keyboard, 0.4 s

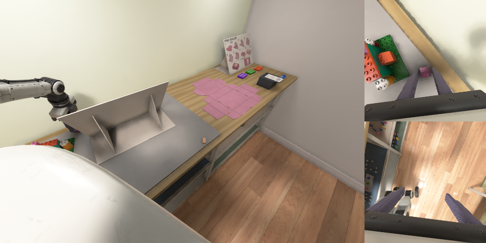R 443 258 -35, 0 100 0, 77 0 -63, 128. L -584 518 467, -26 97 5, -14 -8 99, 44. Base. Head 30 46. Camera 564, 0 72 70, 100 0 0

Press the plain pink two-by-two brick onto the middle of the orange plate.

L> f12 x40
